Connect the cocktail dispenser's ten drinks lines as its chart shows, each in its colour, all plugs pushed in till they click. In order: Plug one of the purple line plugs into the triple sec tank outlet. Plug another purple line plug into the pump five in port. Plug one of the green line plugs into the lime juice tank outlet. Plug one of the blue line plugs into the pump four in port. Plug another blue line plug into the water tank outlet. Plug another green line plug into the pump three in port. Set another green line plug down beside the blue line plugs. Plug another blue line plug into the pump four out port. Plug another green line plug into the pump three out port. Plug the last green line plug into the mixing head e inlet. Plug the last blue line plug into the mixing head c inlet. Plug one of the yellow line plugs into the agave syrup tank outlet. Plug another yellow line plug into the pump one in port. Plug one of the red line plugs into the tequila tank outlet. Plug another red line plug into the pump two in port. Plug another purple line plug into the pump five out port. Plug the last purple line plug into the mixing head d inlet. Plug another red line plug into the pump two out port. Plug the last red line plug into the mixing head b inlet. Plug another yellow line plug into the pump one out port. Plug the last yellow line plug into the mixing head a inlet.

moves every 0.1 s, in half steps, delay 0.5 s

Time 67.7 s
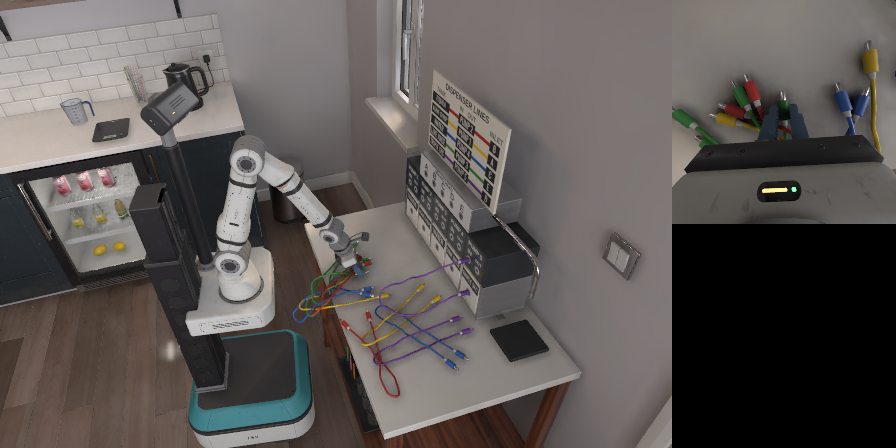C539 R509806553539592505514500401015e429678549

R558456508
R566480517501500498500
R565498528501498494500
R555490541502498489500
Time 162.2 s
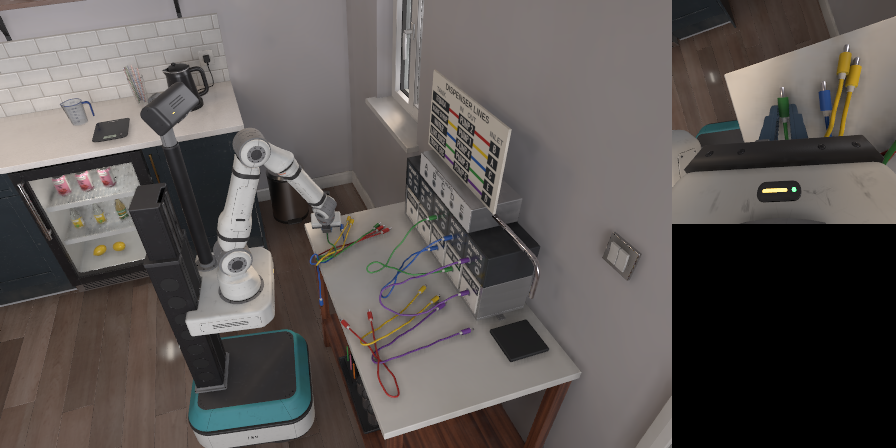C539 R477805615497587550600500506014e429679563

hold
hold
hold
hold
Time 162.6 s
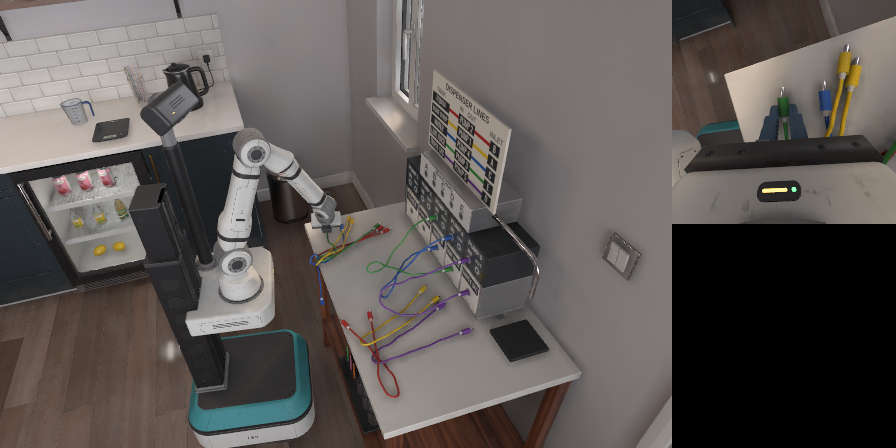C539 R477805615497587550600500506014e429679563

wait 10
R500500500
hold
hold
hold
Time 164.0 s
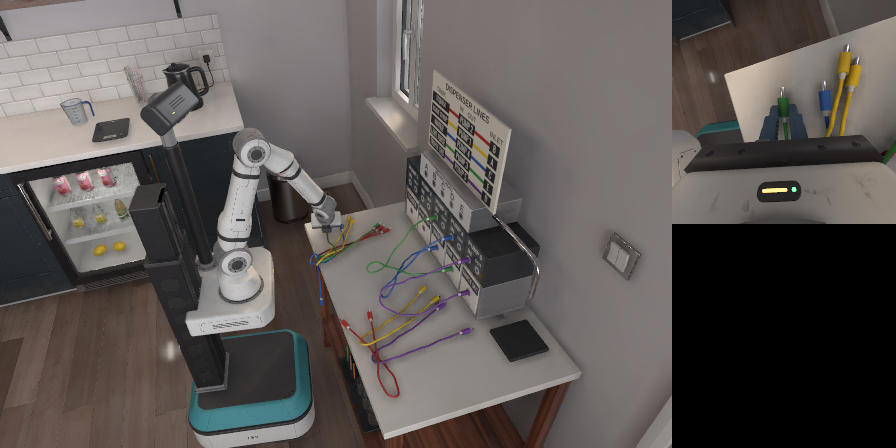C539 R477805615497587550600500506014e429679563

R500500500500500500514
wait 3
R500498500
R500476500
R498444499
R496424486491508499500
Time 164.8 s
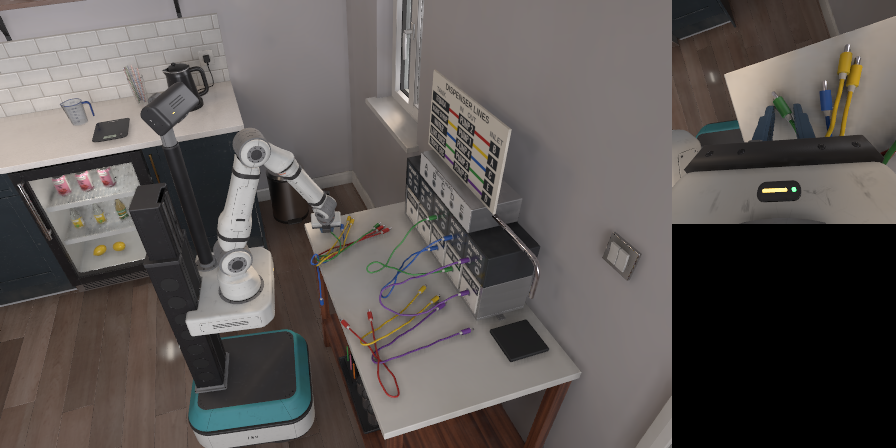C539 R477805615497587550600500506028e429679563

R492424470482520499500
R491436460477528500500
R489446455474530501500
R488454452473530503500
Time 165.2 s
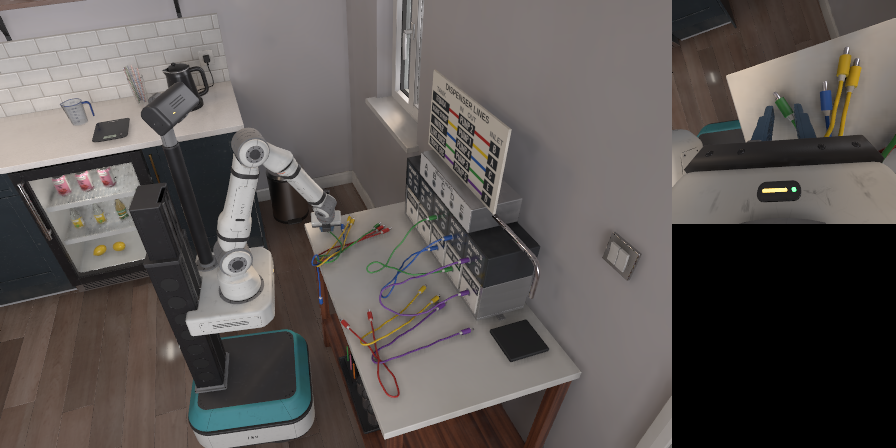C539 R477802615497587550600500506028e428679563

R487454451474532506500
R485458450474532506500
R488462449474532508500
R487466446474532508500
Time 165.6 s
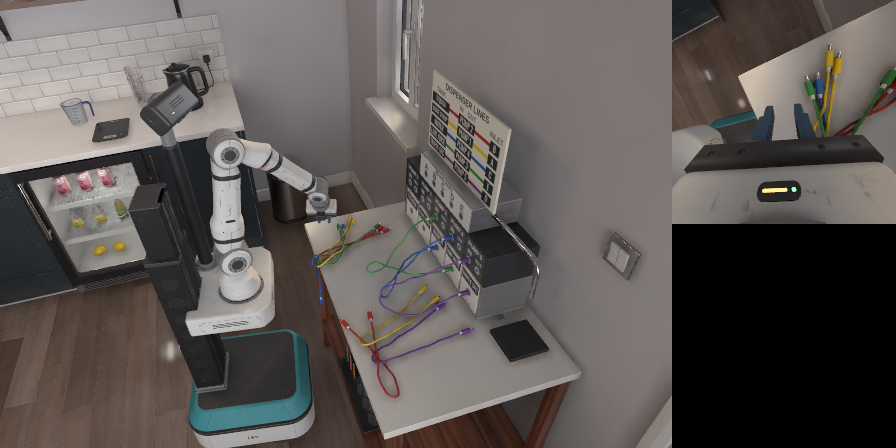C539 R475788609503592539600500492028e412674556

R489470443475532511500
R488478440477532512500
R488482437479534513500
R489486436479534513500
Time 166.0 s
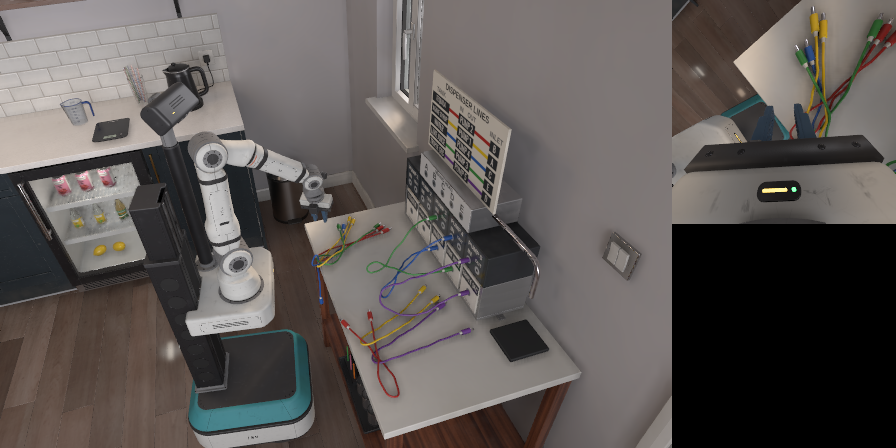C539 R473779599507598521596500471028e400673550

R488490433480534514500
R491494432482532515500
R489496431482532515500
R490496441485530514500
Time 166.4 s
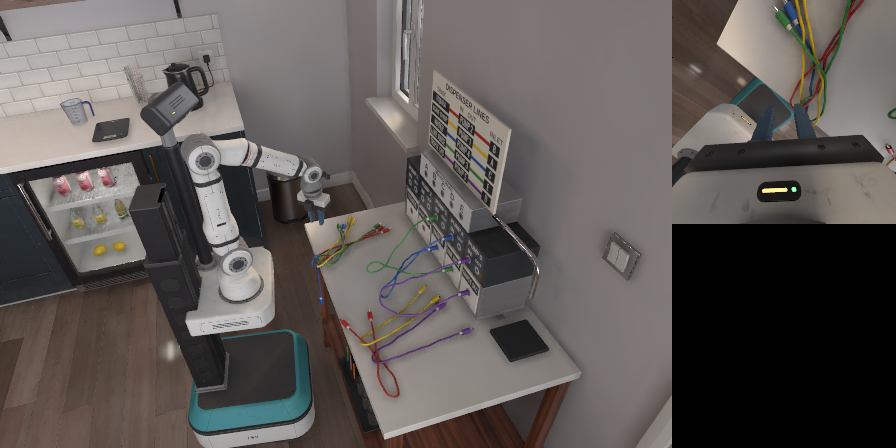C539 R470774588502600504587500450028e395673547

R493496452489526512500
R495496469492516509500
R497498485495508504500
hold
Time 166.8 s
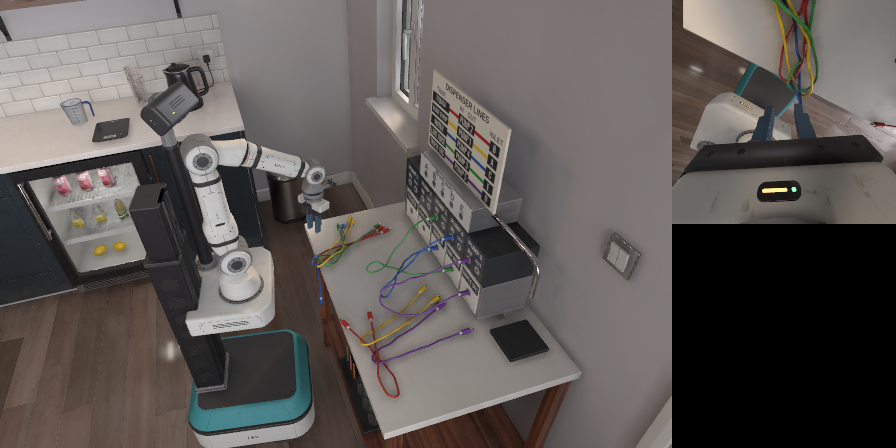C539 R468772574492599492573500432028e395673547

hold
R498500499
hold
hold
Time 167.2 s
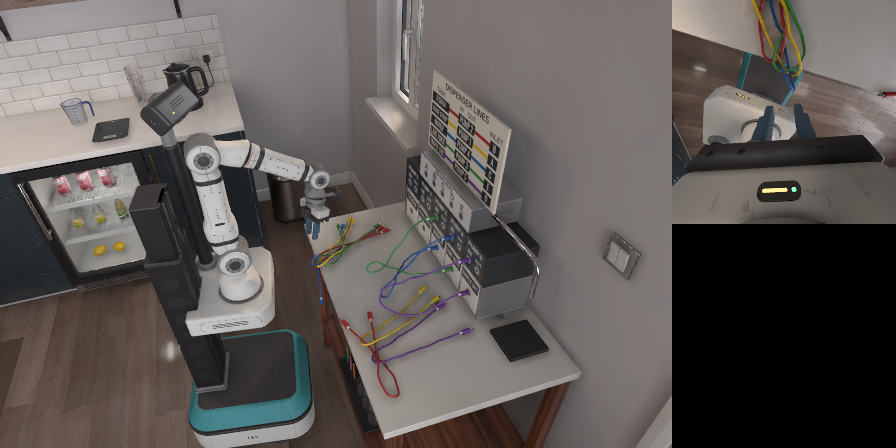C539 R466771566483598487562500421028e396673548

hold
R502520497500486500500
R505542491500474500500
R507558488503464499500
R505562487503464499500
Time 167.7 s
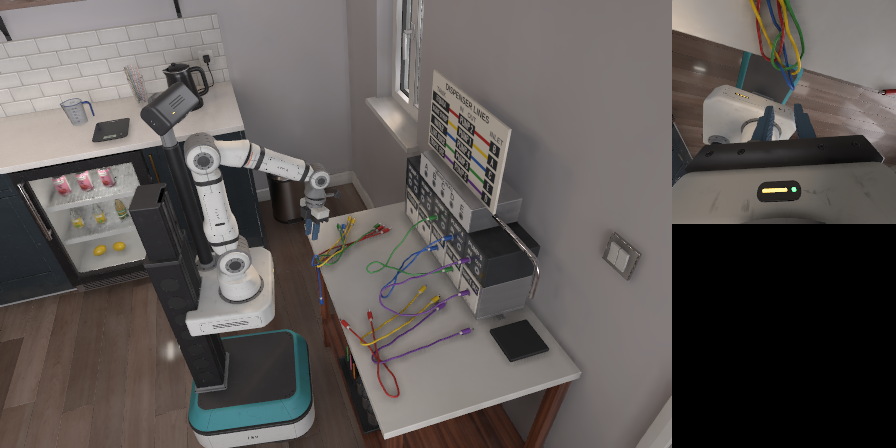C539 R466771565483598487561500421028e396673548

R502568485501466498500
R502574485501472498500
R499572486501482498500
R495564488
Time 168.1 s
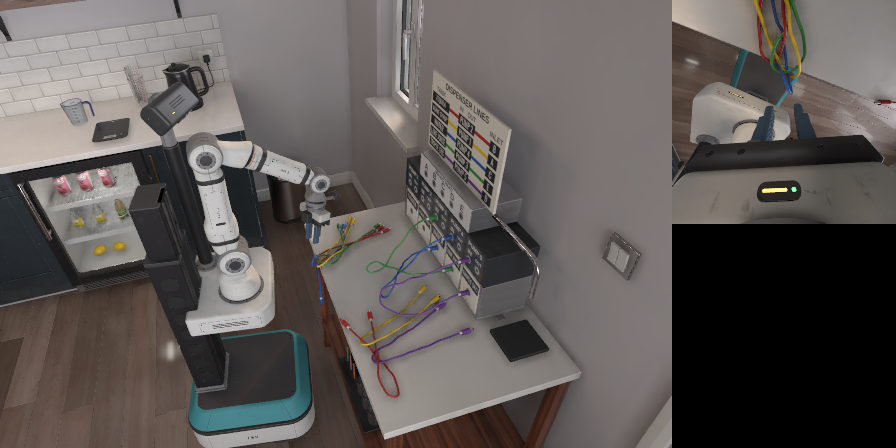C539 R467776564484598485570500428028e398673549

R493552492
R495540493
R498522496
hold
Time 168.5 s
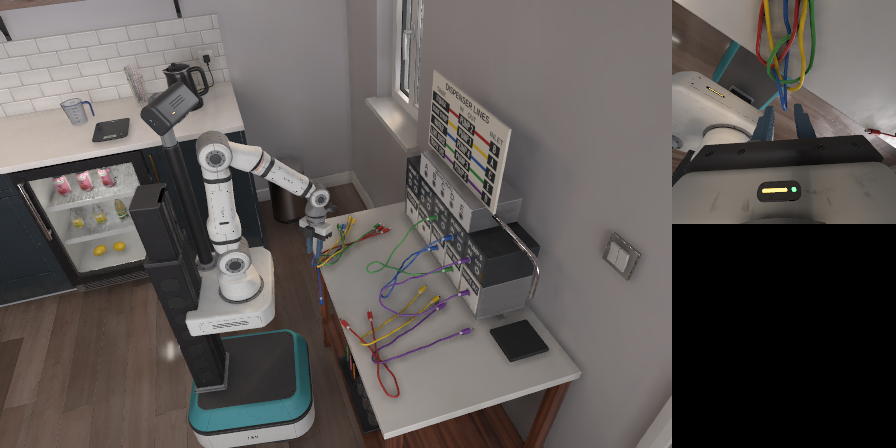C539 R467790561489598483584500445028e404673551

hold
hold
R497496494500500500472
R494490490
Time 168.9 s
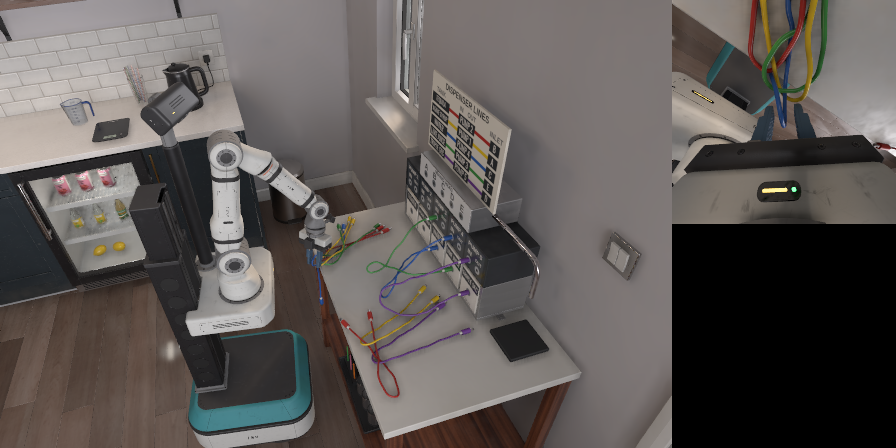C539 R466800560489598483585500447028e412674553

R493490489
R495492493
hold
hold
hold
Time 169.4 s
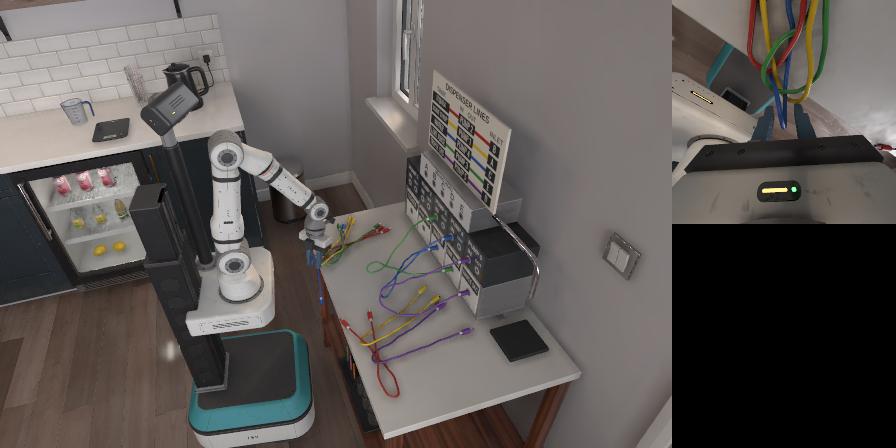C539 R466801559489598483584500446028e412674553

hold
hold
R498468503503492499500
R497436510503486499500
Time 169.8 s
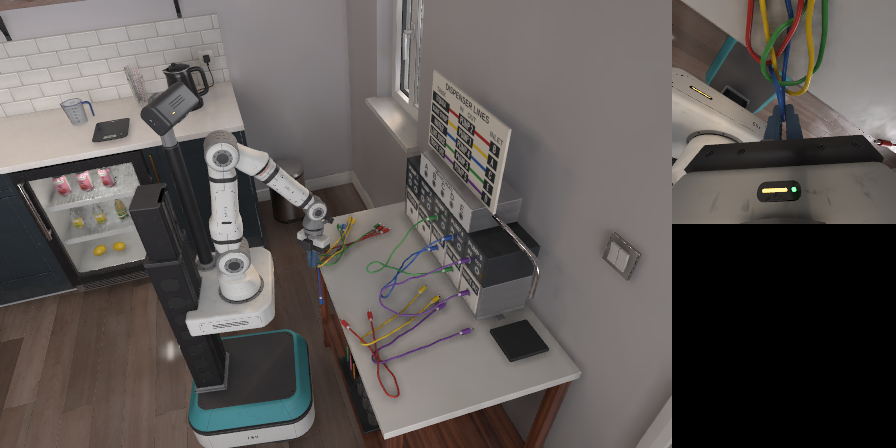C539 R465799558489598483585500447006e409674552

R495412513504484498500
R495410516503484499500
R497410517503482499500
R494410518503482499500
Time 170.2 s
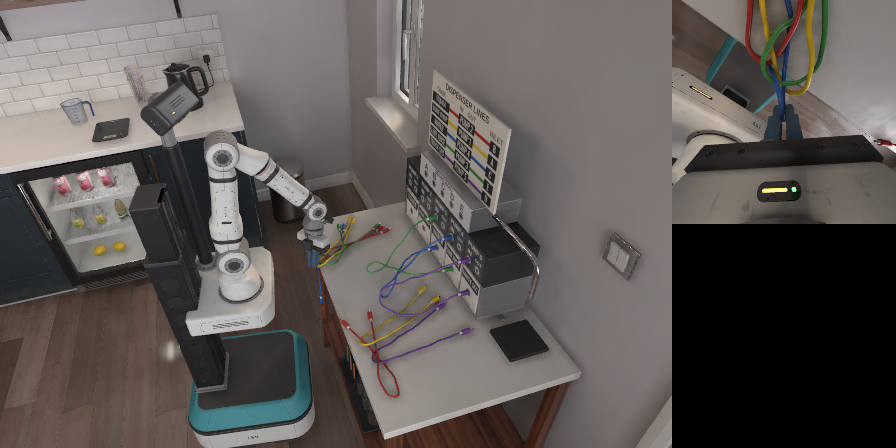C539 R465799558489598483584500446006e410674552

R494410518505484499500
R495410520505484499500
R496412523507486500500
R496412528508488498500
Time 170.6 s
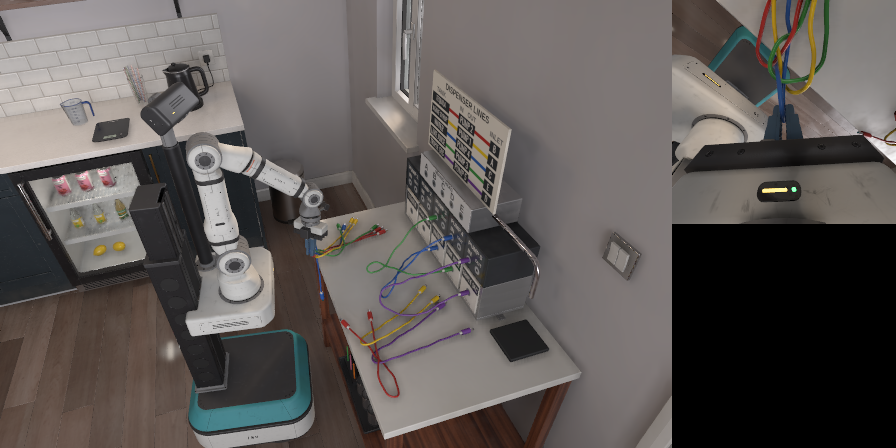C539 R464784560492598484589500455006e396673548

R495412529508488498500
R494412531508488498500
R494414531510490499500
R495414532510490499500
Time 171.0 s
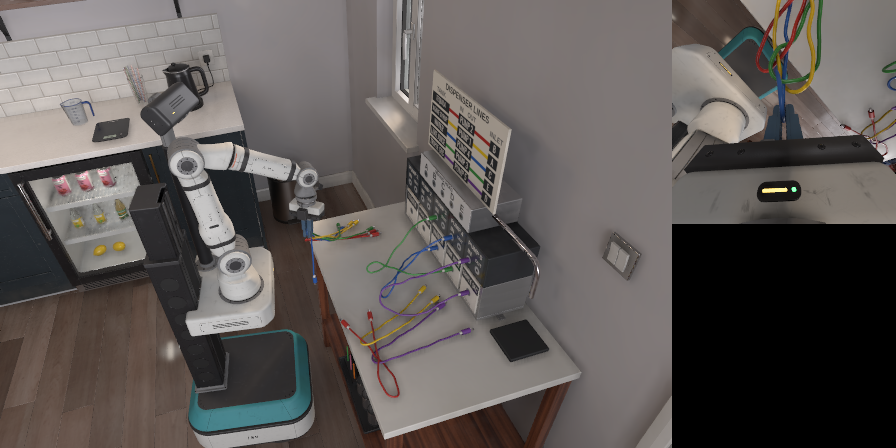C539 R463766564495599486594500466006e384674544

R495414532510490499500
R502414533512492500500
R507414532514496499500
R513414533515500497500
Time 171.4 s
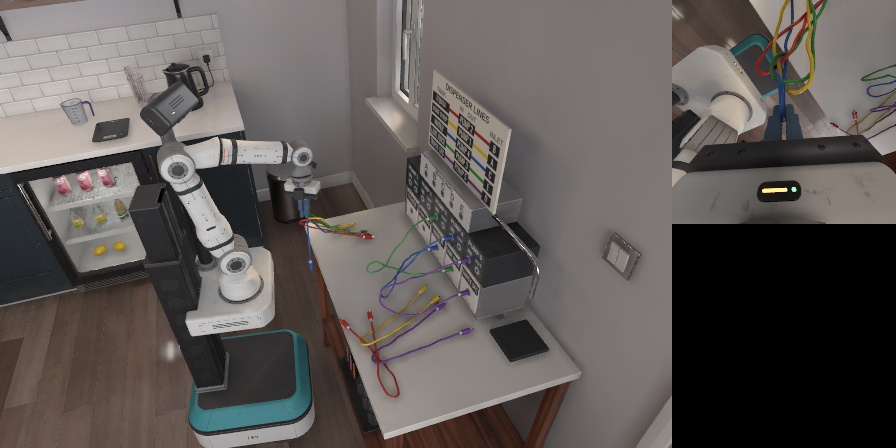C539 R462748569498600491597500475006e378676541

R522416534515504497500
R528418532516508496500
R530424529515508497500
R525436524514508496500
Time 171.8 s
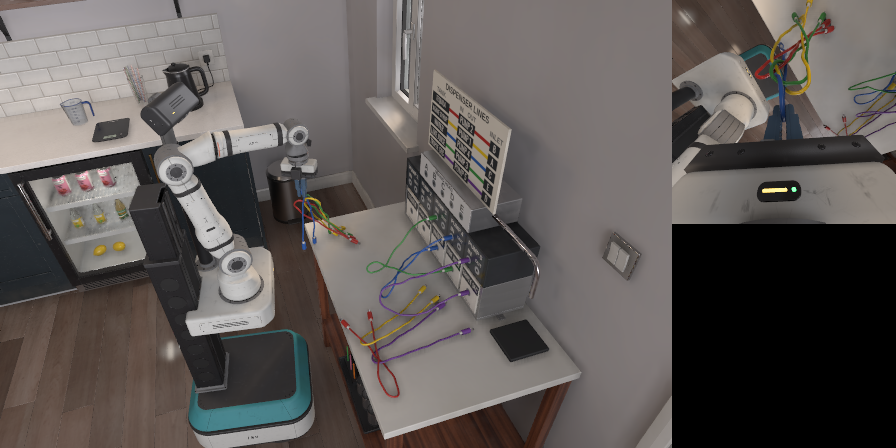C539 R462731576499600498598500481006e377676539

R517460514510504499500
R506484506505502499500
hold
hold
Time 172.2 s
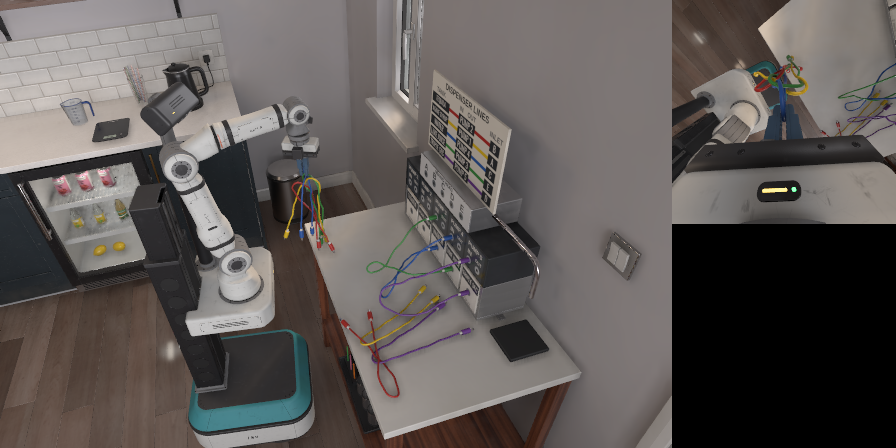C539 R466714582501600508598500479006e381675541

hold
hold
hold
hold
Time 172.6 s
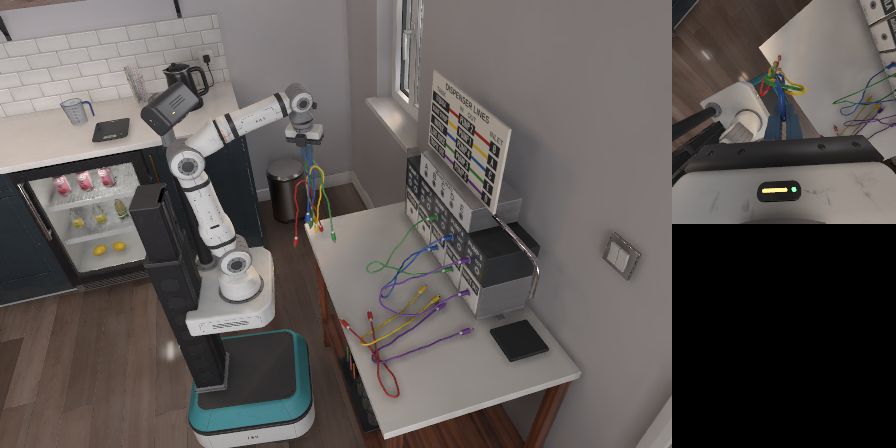C539 R469705585503599514597501476006e385674543

hold
hold
hold
hold
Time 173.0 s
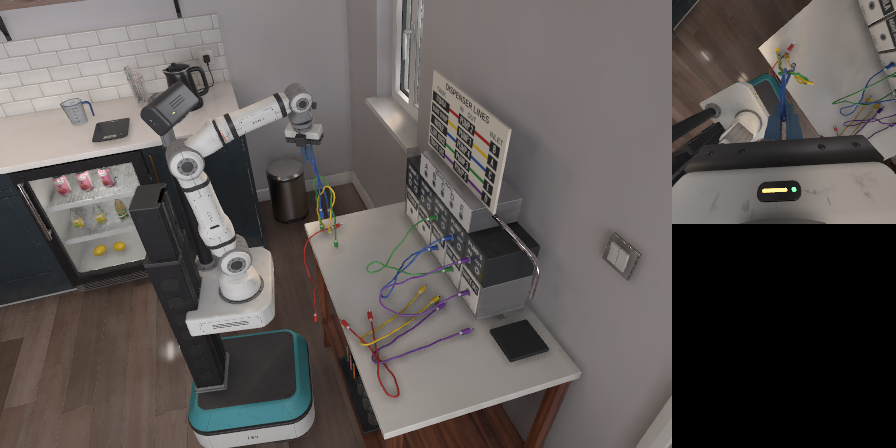C539 R469705585503599515597500476006e385674543

hold
hold
hold
hold
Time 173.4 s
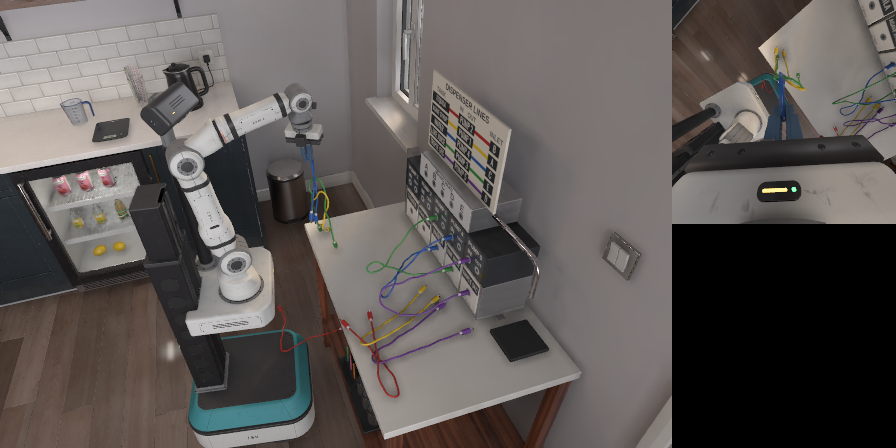C539 R469706585503599515597500476006e385674543

hold
hold
hold
hold
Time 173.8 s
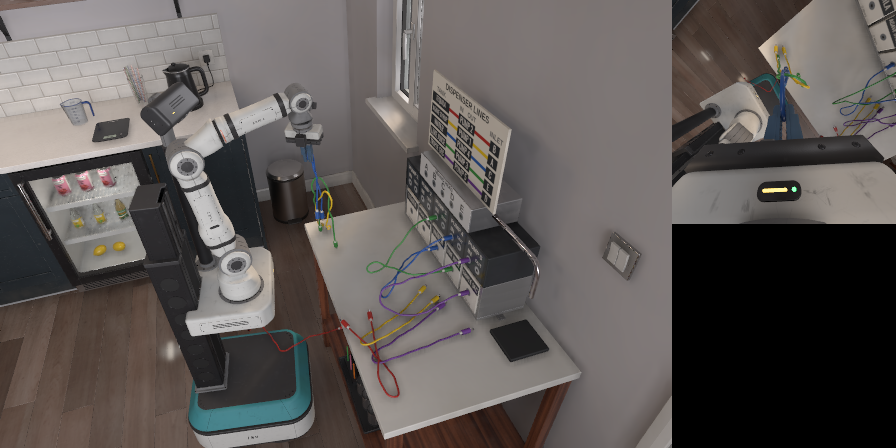C539 R469706585503599515597500476006e385674543

hold
hold
hold
hold
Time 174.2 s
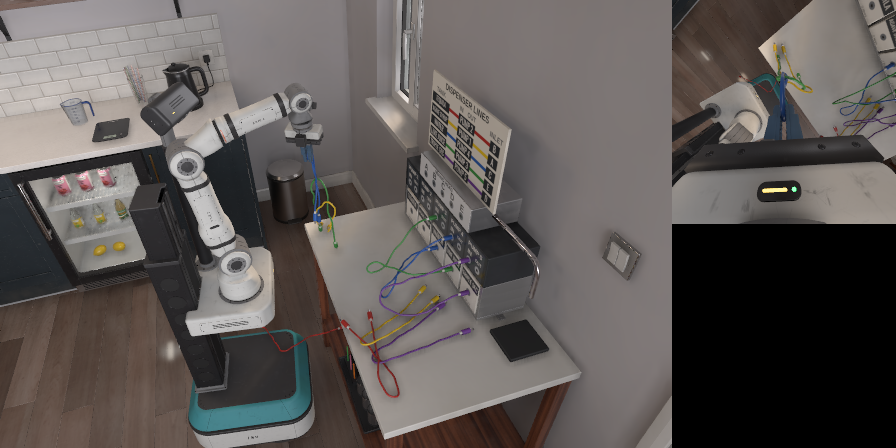C539 R469706585503599515597500476006e385674543

hold
hold
hold
hold
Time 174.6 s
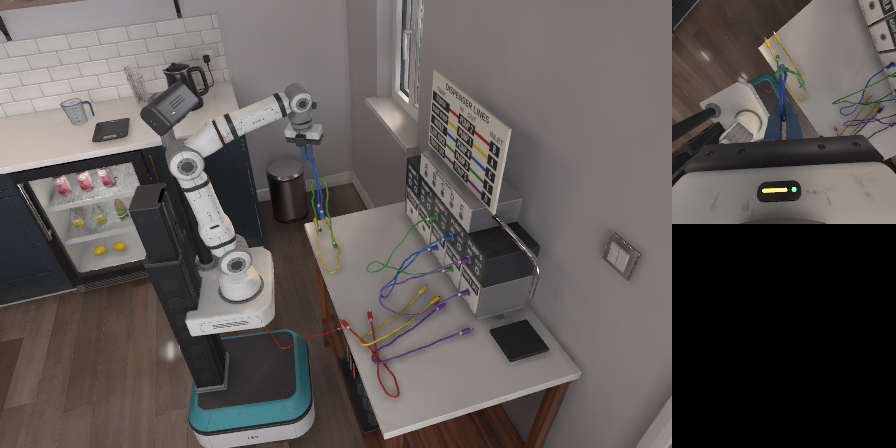C539 R469706585503599515597500476006e385674543

hold
hold
hold
hold
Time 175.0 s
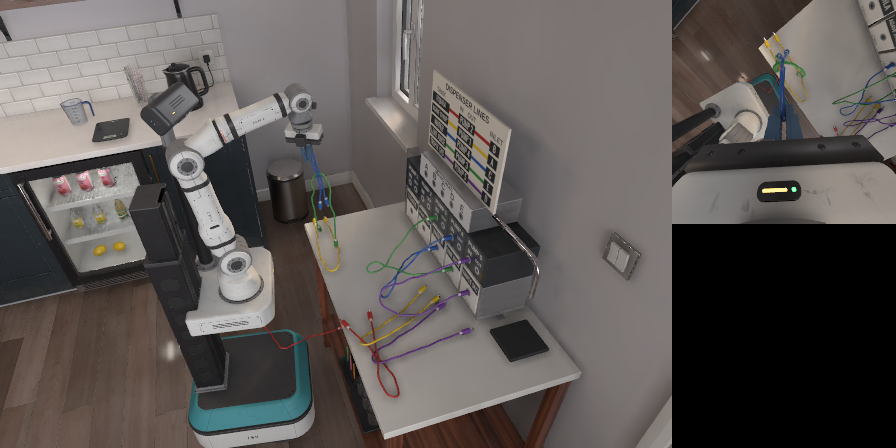C539 R469706585503599515597500476006e385674543

hold
hold
hold
hold
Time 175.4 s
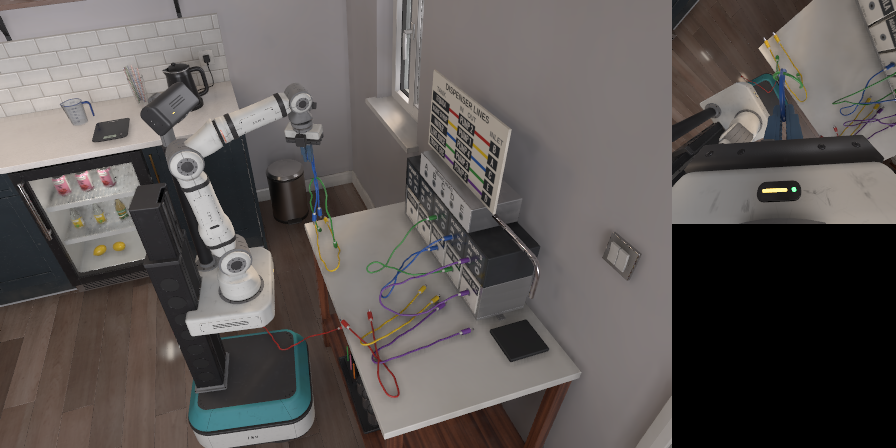C539 R469706585503599515597500476006e385674543

hold
hold
hold
hold
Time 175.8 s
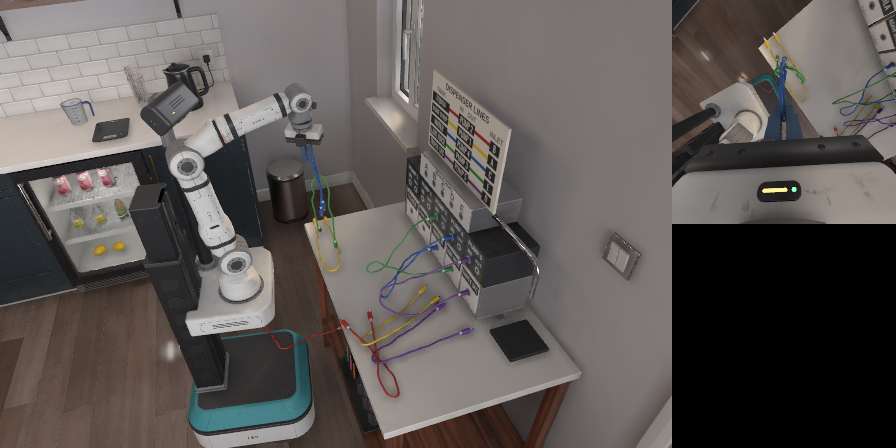C539 R469706585503599515597500476006e385674543

hold
hold
hold
hold
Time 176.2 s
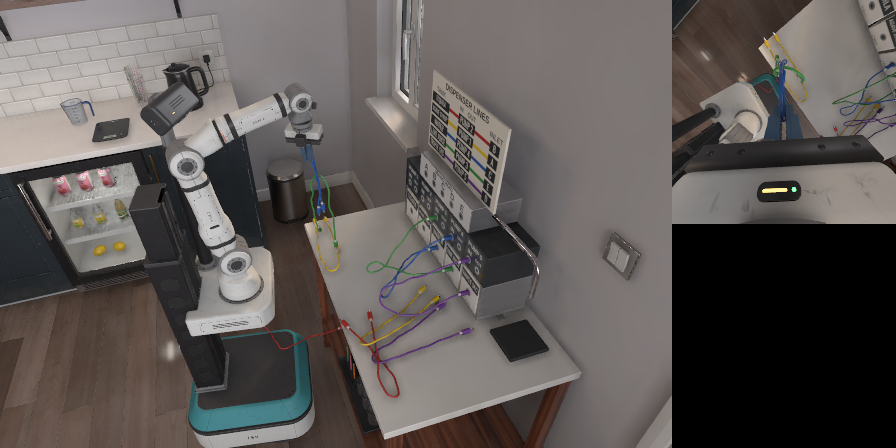C539 R469706585503599515597500476006e385674543

hold
hold
hold
hold
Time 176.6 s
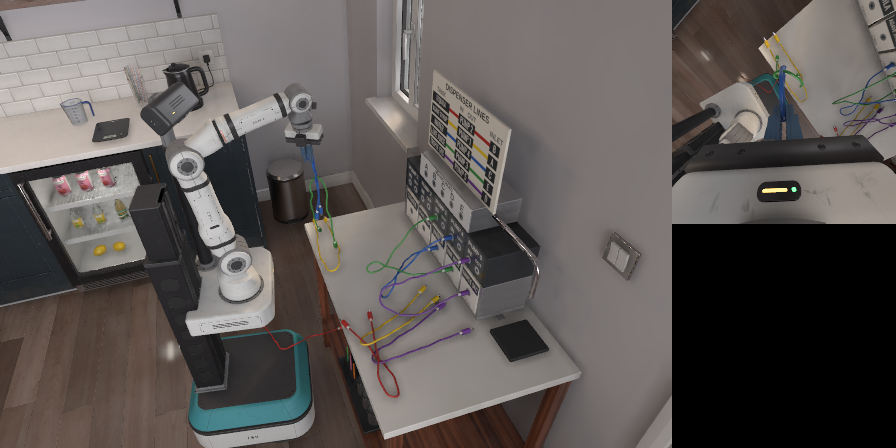C539 R469706585503599515597500476006e385674543

hold
hold
hold
hold
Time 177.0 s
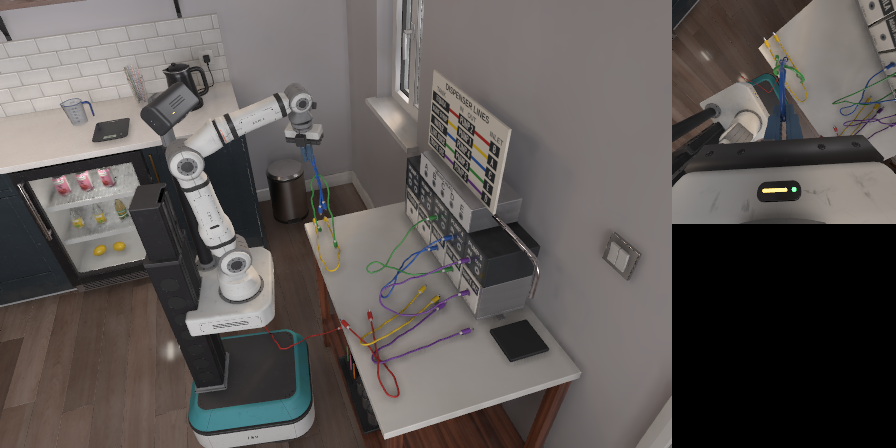C539 R469706585503599515597500476006e385674543

hold
hold
hold
hold
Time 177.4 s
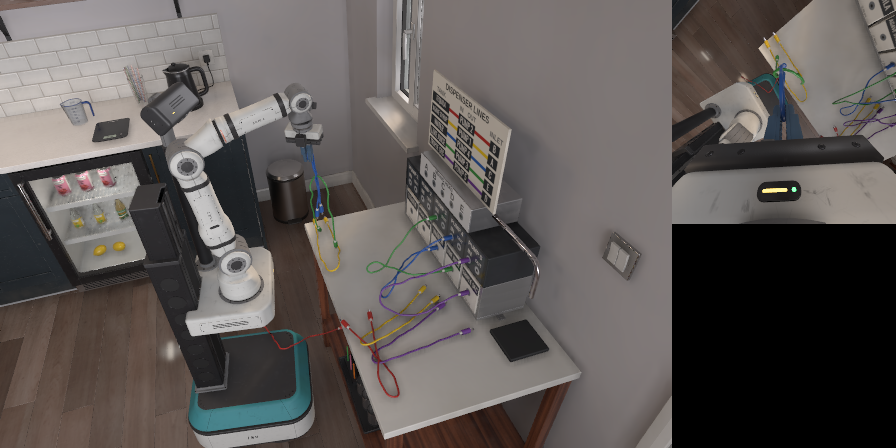C539 R469706585503599515597500476006e385674543

hold
hold
hold
hold
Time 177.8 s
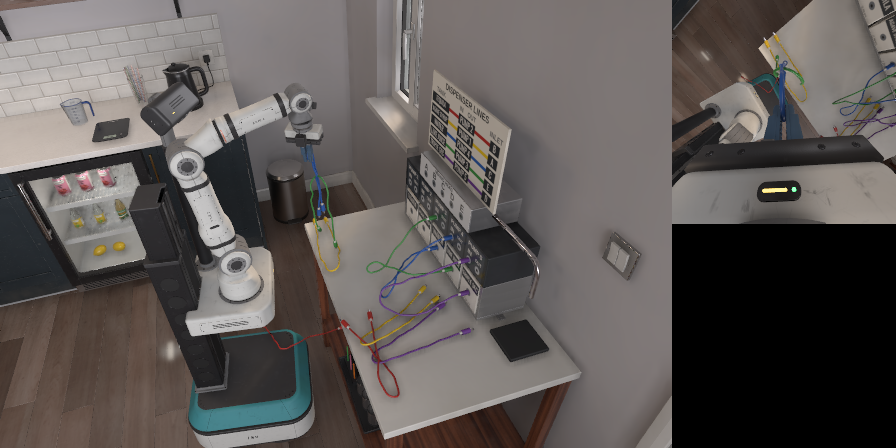C539 R469706585503599515597500476006e385674543

hold
hold
hold
hold
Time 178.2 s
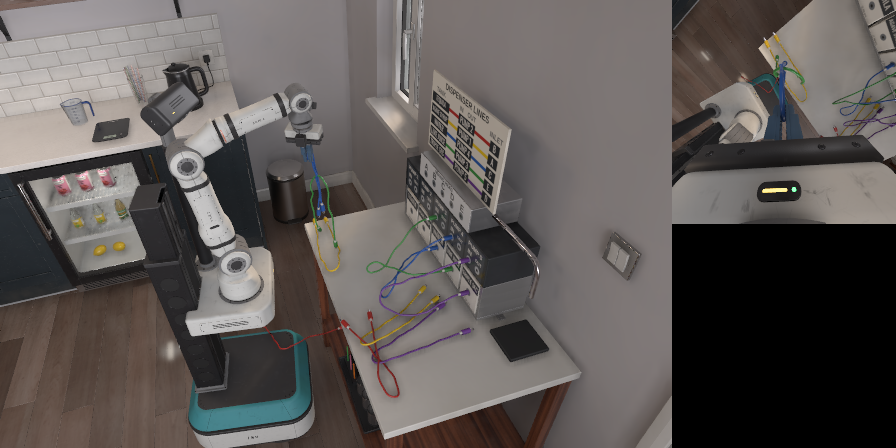C539 R469706585503599515597500476006e385674543

hold
hold
hold
hold
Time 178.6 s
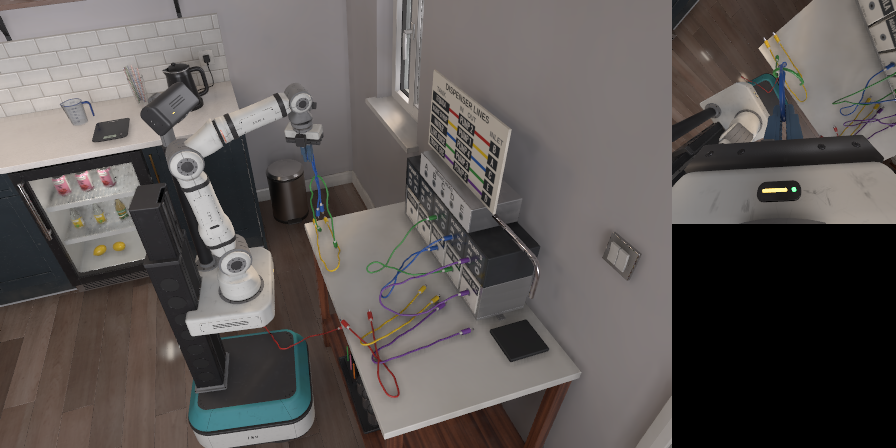C539 R469706585503599515597500476006e385674543

hold
hold
hold
hold
